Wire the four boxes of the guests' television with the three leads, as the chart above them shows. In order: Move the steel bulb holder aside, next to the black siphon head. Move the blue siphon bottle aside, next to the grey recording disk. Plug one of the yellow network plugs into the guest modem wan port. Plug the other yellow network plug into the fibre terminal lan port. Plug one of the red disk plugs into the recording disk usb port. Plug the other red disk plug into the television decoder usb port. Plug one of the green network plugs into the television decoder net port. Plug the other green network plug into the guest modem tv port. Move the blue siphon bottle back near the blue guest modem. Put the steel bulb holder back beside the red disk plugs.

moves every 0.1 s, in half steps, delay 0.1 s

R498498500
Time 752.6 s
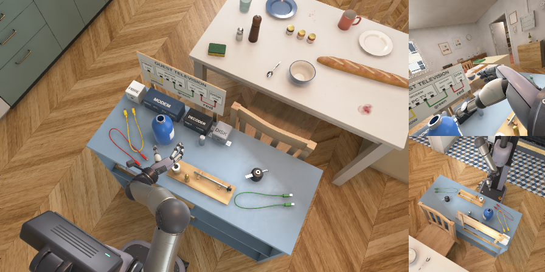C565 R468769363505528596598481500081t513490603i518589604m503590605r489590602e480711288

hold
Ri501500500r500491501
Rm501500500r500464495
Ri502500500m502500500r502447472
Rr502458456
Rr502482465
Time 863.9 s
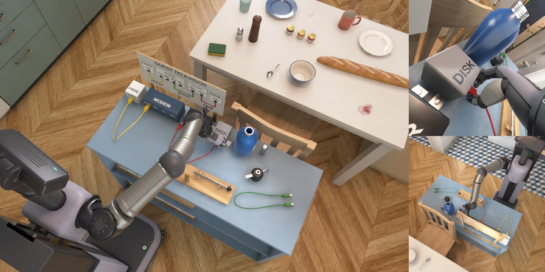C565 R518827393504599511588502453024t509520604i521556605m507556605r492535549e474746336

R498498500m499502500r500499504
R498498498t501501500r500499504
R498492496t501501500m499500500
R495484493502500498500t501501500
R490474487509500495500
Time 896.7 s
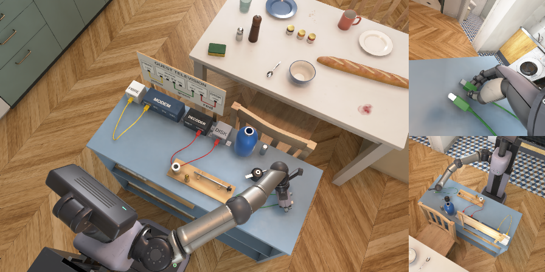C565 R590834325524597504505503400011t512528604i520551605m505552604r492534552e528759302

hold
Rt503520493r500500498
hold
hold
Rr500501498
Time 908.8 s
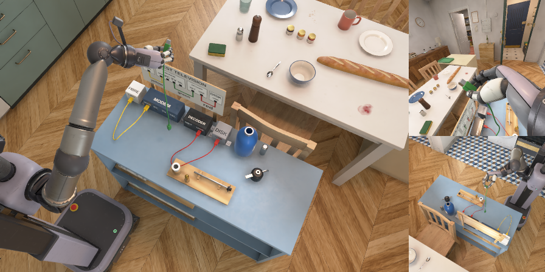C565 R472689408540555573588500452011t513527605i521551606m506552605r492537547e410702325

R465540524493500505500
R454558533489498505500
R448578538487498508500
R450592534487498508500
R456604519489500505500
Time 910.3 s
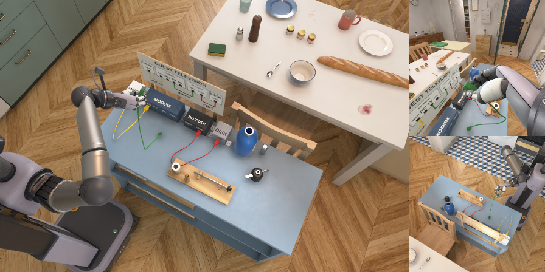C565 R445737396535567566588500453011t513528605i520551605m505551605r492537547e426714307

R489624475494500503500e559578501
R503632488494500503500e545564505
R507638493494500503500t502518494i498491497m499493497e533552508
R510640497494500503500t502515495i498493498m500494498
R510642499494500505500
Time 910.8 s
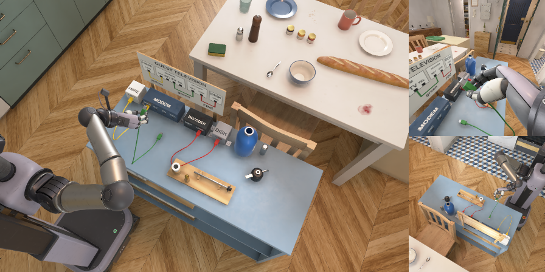C565 R444762391534569564588500453011t513528605i520551605m505551605r492537547e437729307

R516640500494500505500
R521638506494500505500t501515495
R530632515494500503500
R539628524492500503500m499494497
R550624531492500503500t502516494i499491497m499493497
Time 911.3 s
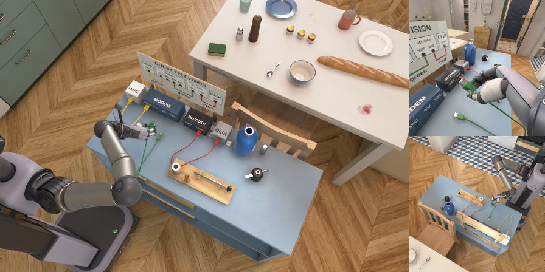C565 R448790392533572561588500453011t512528605i519551606m506552605r492537547e442736312

R558620534494500503500t502518493m499492496
R568614529494500503500t502520492i499489496m499491496
R577604521494498503500
R584588509
R585572500496498502500m500491496
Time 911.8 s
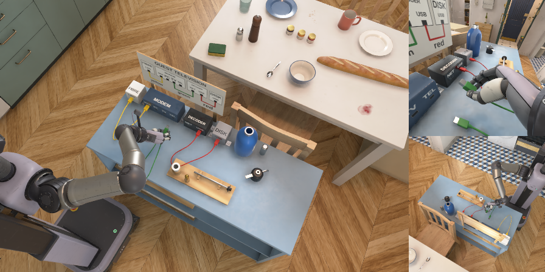C565 R461813398531576557588500453011t512528604i520551605m505552605r492537547e443742323

R574552494
R556534494
R532518494
R514506498t502517494i498491497m500493497
Rt502514496i498493498m500494498
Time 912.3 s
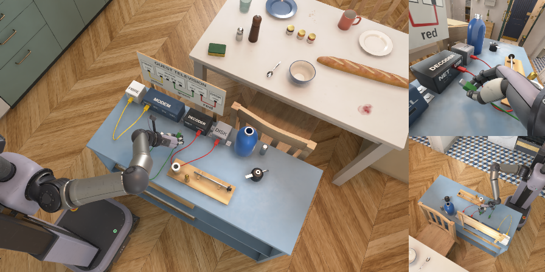C565 R473822397530577557588500453011t512528604i520551605m505552605r492537547e445746323

hold
Rt502514495
hold
hold
hold
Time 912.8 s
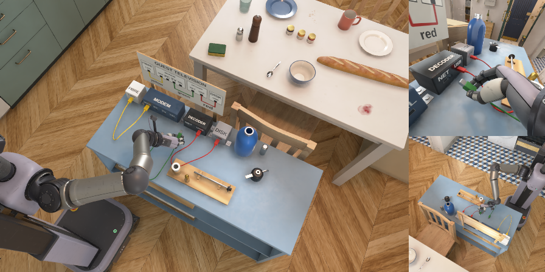C565 R474823397530577557588500453011t512528604i520551606m505552605r492537547e445747323

hold
hold
R500500504492502501500
R505502507484502504500
R508506513475502509500
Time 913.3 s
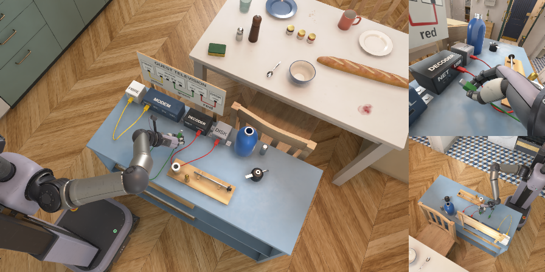C565 R474823397530578555588499453011t512528604i520551606m505552605r492537547e445746324

R510510519465502512500
R513512523459504515500
R515514524457504515500
R513512525457504515500
R513512525461504514500
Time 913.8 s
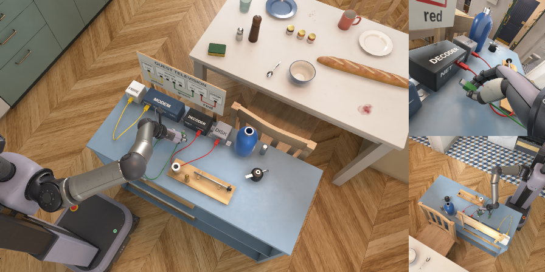C565 R477826400524591534587495452011t512528604i520551606m505552605r492537547e442744334

R513508527471504511500
R511504527483502506500
R511500525
R508498519t501514496m499493497
hold
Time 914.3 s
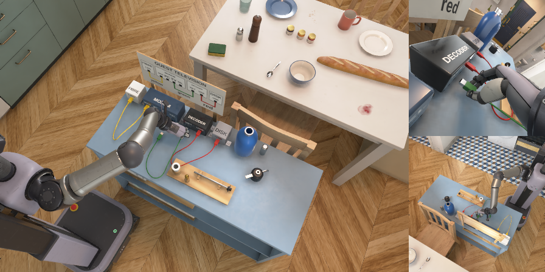C565 R479828405519597518587493451011t512528604i520551606m505552605r492537547e439747345

R501498506500500500500
hold
hold
hold
hold
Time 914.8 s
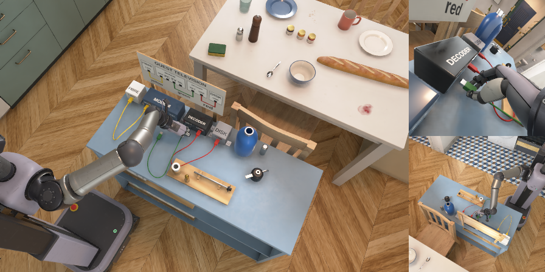C565 R480828406518597518587493451011t512528605i519551606m505552605r492537547e438747347

hold
R500496498
hold
hold
R498498498
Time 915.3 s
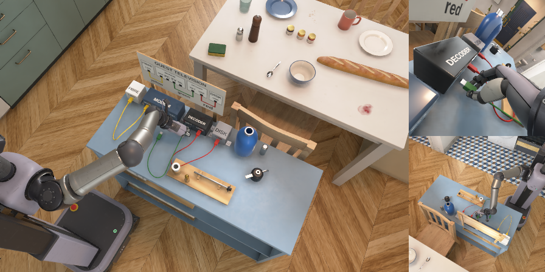C565 R480827406518597518587493451011t512528605i519551606m505552605r492537547e438747347

hold
Rt500514495
hold
hold
hold
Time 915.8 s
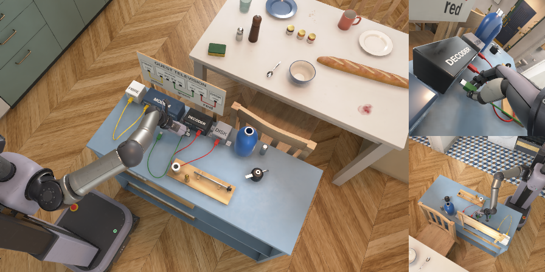C565 R480828406518597518587493451011t511528605i519551606m505552605r492537547e438747347

hold
hold
R502498504502502500500
R505498507506502501500
R507498511
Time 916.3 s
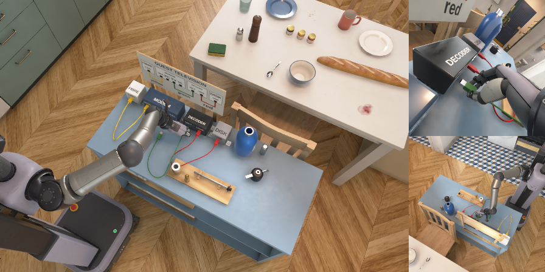C565 R480828406519596519587493451011t511528605i519551606m505552605r492537547e438747347

R505498511
R503498512
R503498512
hold
hold
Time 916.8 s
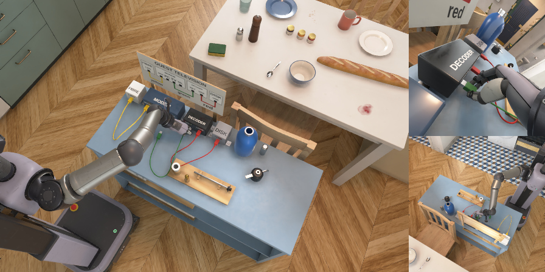C565 R482828409518596520586495450011t511528604i519551606m504552605r492537547e438749348

Rt502515495
R498498502t503517494i499492497m500492496
Rt503519493i499491497m500491496
Rt504520493i499490497
R498498504t505529486i498486494m500486493
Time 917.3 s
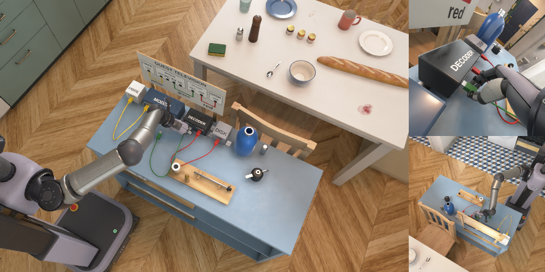C565 R482828409518596521586495450011t510528604i519551605m505552605r492537547e438749348

R499498510t507536479i497481491m500482490
R500498514t507537479m499482490
R500498518i497480491m500481489
R500498518
R499500522
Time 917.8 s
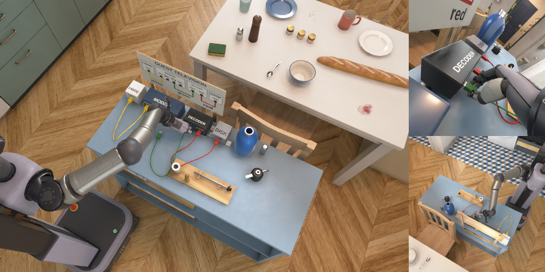C565 R482828410518596520586494450010t510529604i520550605m505552605r492537547e437749349

R497498525
R495500529
R495500531
R495500531t508536479m499482491
R497500525
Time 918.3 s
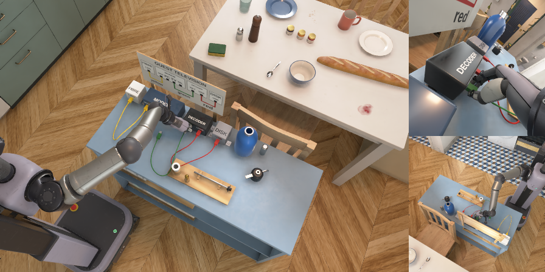C565 R482828412518596520586494449009t510530604i520551606m505552605r492537547e436751352

R500498520
R500498516
hold
hold
Rt511536479i497478490m505481490
hold
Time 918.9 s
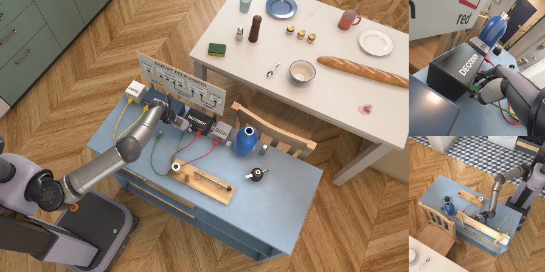C565 R483827412518596520586494449009t507530603i519552606m499552605r492537547e436751353

hold
R498500502
R499500490t510528487i501481492m499485493
R499500488t503510497i501494498m499495498
Rt499500500i498501500m500501500
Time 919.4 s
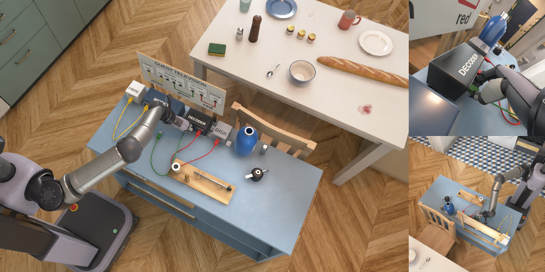C565 R483827412518596521586495450010t507529604i520552606m505552605r492537547e436751352

Rt498499499i496503500m500502500
Rt499498499i498503500m500503500
Rt499497499i499504500m500504500
Rt503492500i501505500m500505500r500499504
Rt505492501i502503500m500503500r500497505
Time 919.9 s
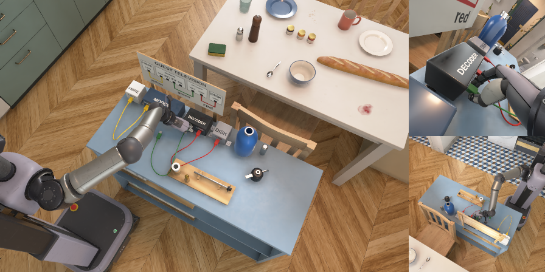C565 R483828411518596521586495450019t506525603i516556606m505557605r492537547e437750351

Rt505495501i503501499m500501500r500498505
Rt503499501r500499504
Rt502501500r500500504
R496490496
R493482493502500500500t501501500
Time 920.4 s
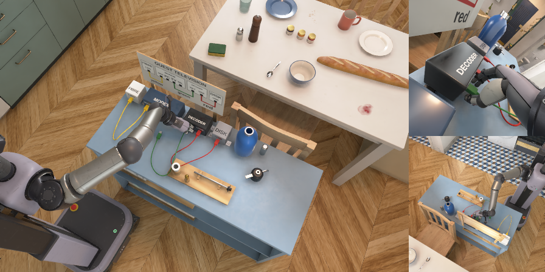C565 R483828411518596521586495450027t512519604i519558605m505559605r492534554e437750350

R488470481510498497500
R481460474518496496500
R476460470524494495500
R477464472526492497500
R484476482
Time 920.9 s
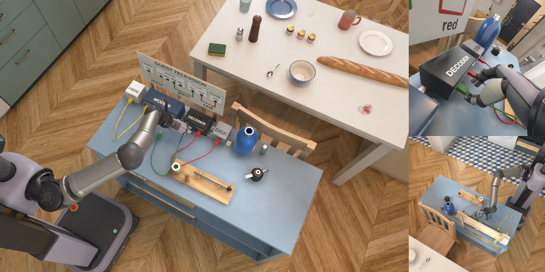C565 R481822408519594530587497452026t513520604i519558605m505559605r492534555e439745343

hold
hold
hold
hold
hold
R483496494502498500500
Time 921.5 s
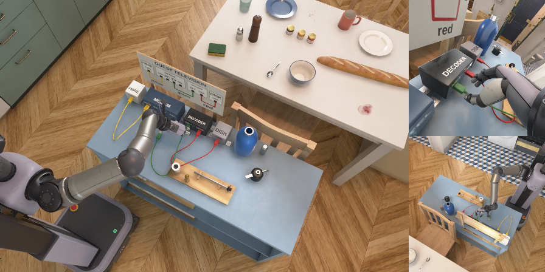C565 R479820406519592536588500453026t513520604i519558605m505559605r492534555e441743337

R465494490502496500500
R435490481504492498500
R410490474506488497500
R394494470506484497500e506488461
R387504467506484497500
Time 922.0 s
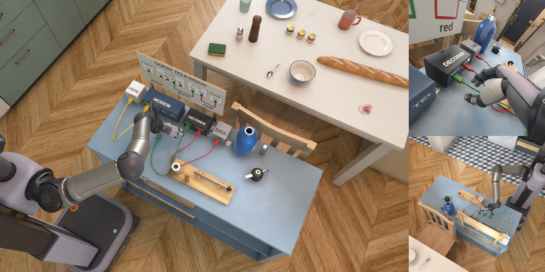C565 R469818403518590539591500458026t513520604i519558605m505559605r492534555e441740333

R394520468506484497500
R404532473506486497500
R425534478504490500500
R446528486502492500500
R469518491502496500500
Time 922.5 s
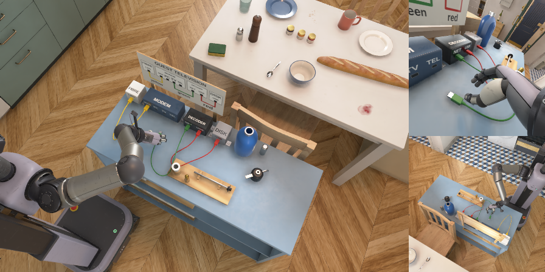C565 R451823398516589543594500466026t513520604i519558605m505559605r492534555e442740330

R483508496
hold
hold
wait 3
R501508508492500503500
R504518518484500504500
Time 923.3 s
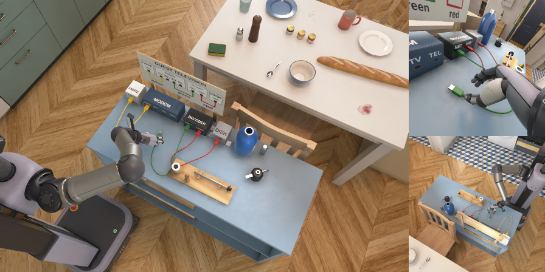C565 R448825397515588544595500468026t513520604i519558605m505559605r492534555e442741332

R507530529475502507500
R510538535471502507500
R508538531473502507500
R505534524481500506500
R499526512
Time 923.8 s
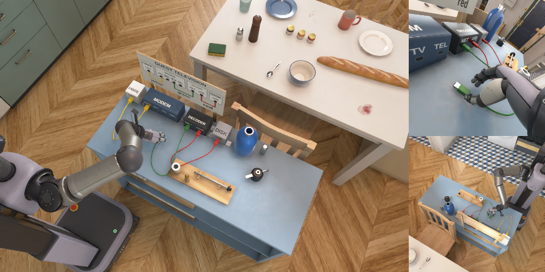C565 R450831402512594530594499467026t513520604i519558605m505559605r492534555e439742341

R499518506494500503500
R498510500
hold
hold
Rt500504500i500497500m500496500
Ri500496500
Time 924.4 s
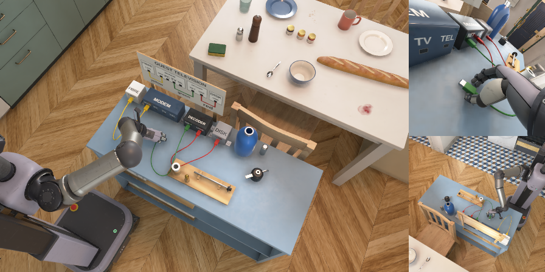C565 R450834403510596525594499467026t513520604i519558605m505558605r492534555e438744345

Rt500504500m500496500
Rt500504500i500496500m500496500
Ri500496500m500496500
Rt500504500i500496500m500496500
Rt500499500i500496500m500496500
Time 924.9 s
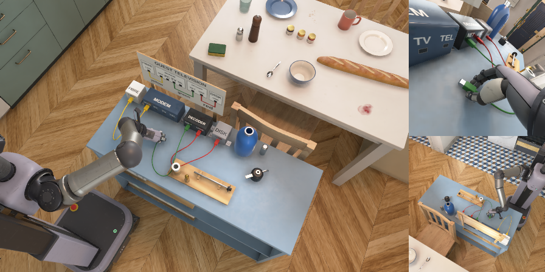C565 R450834403510596525594499467015t513525604i519553605m506554605r492534555e438744345

Rt500501500i501500500m499500500
Rt501508498i500498499m499498499r500500499
Rt502517495i499495498m499495498r500500497
R498500500t502521492i498491497m500492497
Rt502518493r500500498
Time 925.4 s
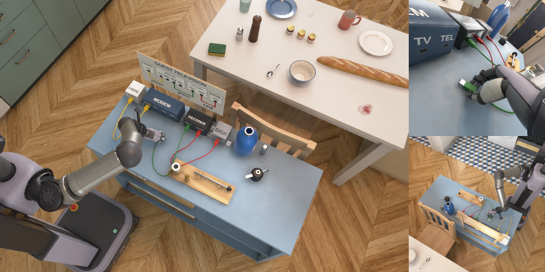C565 R450834403510596525594499467012t513527604i520552605m505552605r492534554e438744345

Ri498490496m500491496r500500498
Ri499489496r500500498
Rt501511496i499492497m499494498r500500498
Rt501512496i499493498r500500498
Rr500500498
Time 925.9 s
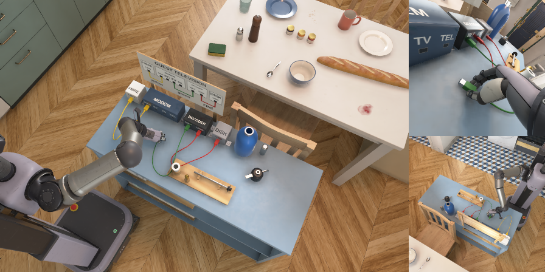C565 R450835403510596525594499467011t513528604i520551605m506552604r492534551e438744345

R498496500t501514495r500501498
R498490500t501516495i499492498m500493498r500501498
R496482500504502500500t501514496m500494498
R494470505508502497500t501512496i499493498r500501499
R493464509515506494500
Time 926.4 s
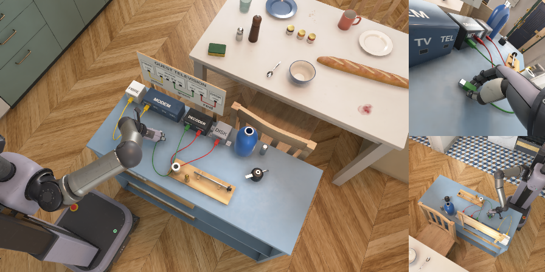C565 R450834403510596525594499467011t513528604i520551605m505552605r492535548e438744345

R490460515523508491500t501513496
R484464520531512488500
R481468524539514486500
R479472525540514483500
R481478524538514484500
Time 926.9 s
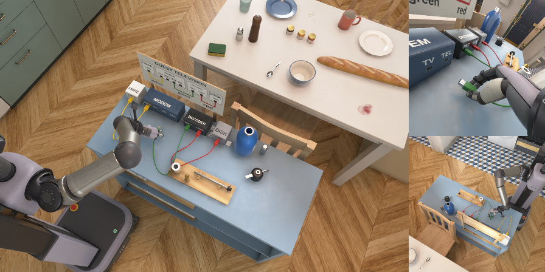C565 R448827407517590540592499461012t513527604i520551605m505552605r492536547e438742344

R482482522532512484500
R488486517525508489500
R489490511517506492500
hold
hold
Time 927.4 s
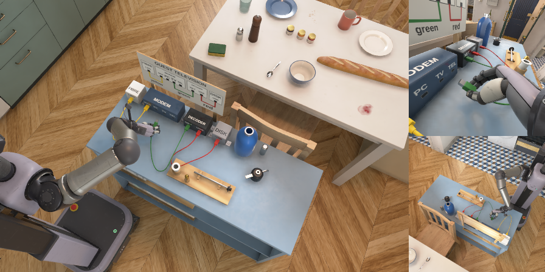C565 R446823411529578556589500454012t513527604i520551605m505552605r492536547e437742347

hold
hold
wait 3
R500500504494500501500
R503504510486502504500
R506508517475504507500
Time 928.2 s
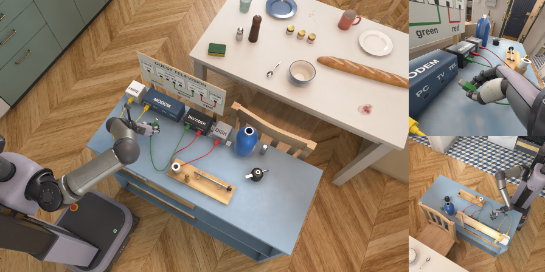C565 R446823411530577557588500453012t513527604i520551605m505552605r492536547e436743347

R509510523467506508500
R511512525461508511500
R511514527459508511500
R511514529461508512500
R509512529465508512500
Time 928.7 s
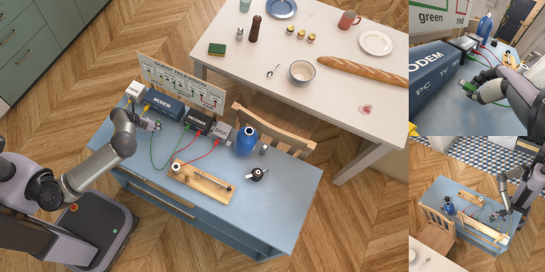C565 R448825415527589537587494450012t513527604i520551605m505552605r492536547e433744354

R509508529475506509500
R509504527485504506500
R509500523
R508498517498500500500
hold
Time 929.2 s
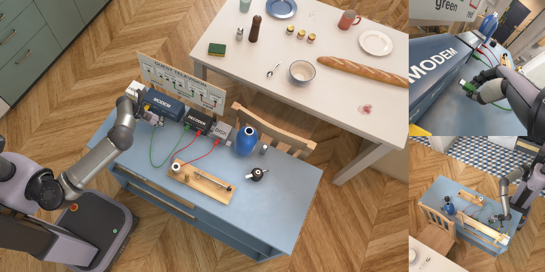C565 R450828420523595521585491448012t513527604i520551605m505552605r492536547e429748361

R501498506
R498498502
hold
hold
R500498504
R503498508
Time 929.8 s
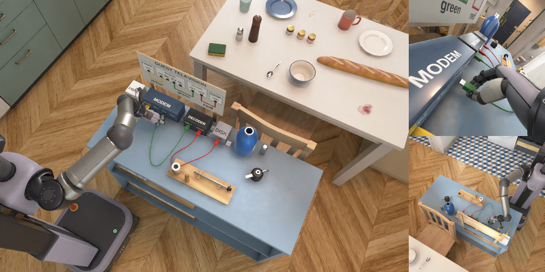C565 R451828422523595521585491448012t513527604i520551605m505552605r492536547e428748362

R505498511
R505498511
R503496512
R503496512
R501498508500500500500
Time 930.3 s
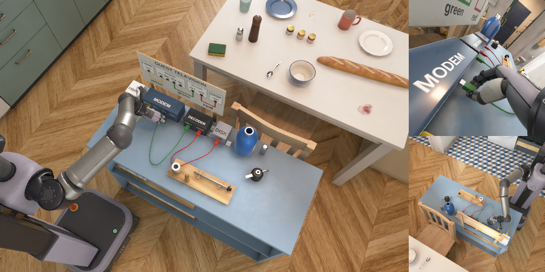C565 R452828423523595521585491448012t513527604i520551605m505552605r492536547e427749363

Rt501512496i499492497
Rt502514495
Rt502516495i499491497m500493497
R498498502t502518493i499490496m500492496
hold
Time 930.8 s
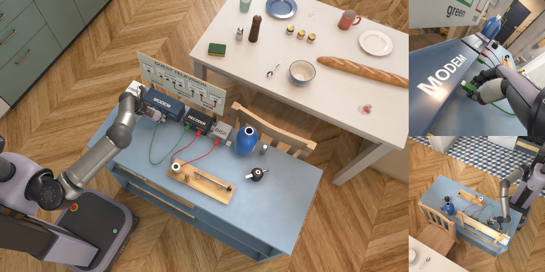C565 R452828424523595520585491448011t512527604i520551605m505552605r492536547e427750364

R498498504t504528488i497485494m499487494
R501498510t506535481i497481491m498484492
R502498514t506535480i497481491m498483491
R502500514t507536480i500480491m501483491
R502500516500500500500
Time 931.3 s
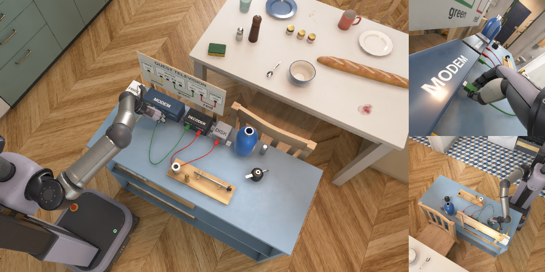C565 R452828425523595520585491448010t510528604i514550605m503550604r492536547e427750364

R500500520
R499500522
R497500525
R495502527t511536480i495480490m504482491
R495500527
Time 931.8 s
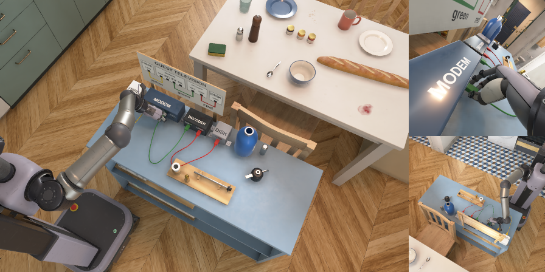C565 R453827427523595520585491448010t508529604i522550605m500551604r492536547e425751366

R497500525t510536479i496481491m503483491
R502500520
R504500514t507533480i498478490m499481489
Rt508532481m496479488
hold
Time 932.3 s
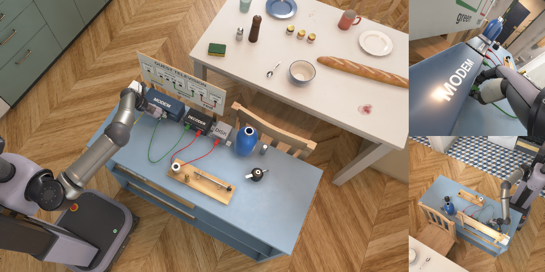C565 R453827428523595520585491448009t508531603i519553605m507553606r492536547e424752367

hold
hold
R498500500
R499500490t507526488i497484494m499484492
R499500488t502509497i499494499m499494498
Rt499500500i500501500m499501500
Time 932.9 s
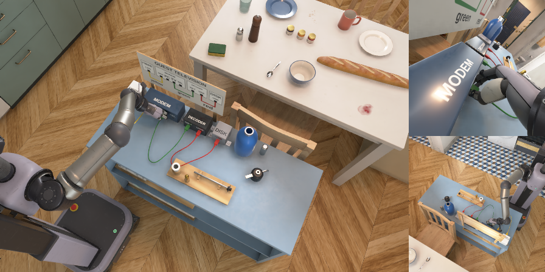C565 R453827428523595520585491448010t509531603i521552605m507553605r492536547e425752366

Rt499499500i500502500m499502500
Rt499498500i500504500m500503500
Rt499497499i500504500m500504500
Rt501493500i499504500m500504500r500499504
Rt503492500r500498505
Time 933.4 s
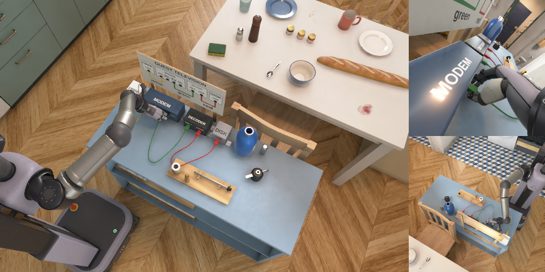C565 R453828427522595520585491448018t509526604i521556606m506557606r492536547e426751365

Rt503495501r500498506
Rm499500500r500499504
R498496498r500500503
R496490496t501501500
R493482493502498500500
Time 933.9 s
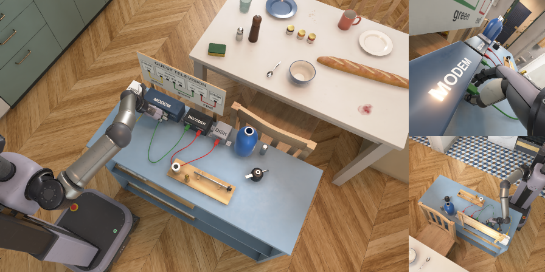C565 R454828427522595520585491448027t512519605i520559606m505559606r492534554e426751365

R488470483510496501500r500500501
R481460474518492502500e533462450
R478460468525490503500
R479464472525490503500
R484476480
